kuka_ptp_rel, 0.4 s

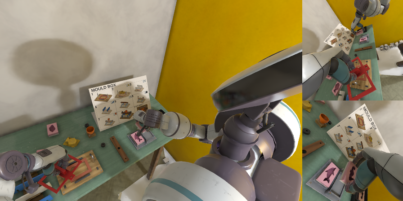R joints 27 30 -39 134 -9 -111 38, 488 -173 123, -3 -35 -94, 99 -11 1, 76, tips 22 10 153, 30 106 155, 6 107 154. L joints 25 68 -14 121 93 -70 -38, 501 321 216, -1 0 -100, -35 94 0, 6, tips 21 -45 153, 30 -71 154, 5 -71 154. Torso joints 540. Camera 92 336 936, 43 -60 -68, -71 -68 15

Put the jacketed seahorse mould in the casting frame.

R: PTP_REL {A1 -6.00, A2 3.16, A3 1.23, A4 -1.55, A5 -1.86, A6 5.77, A7 3.58}
R: GRIP(60.9)
L: GRIP(0.0)
L: SET_thumb({thumb_x -1.3, thumb_y 0.2, thumb_z 0.1})
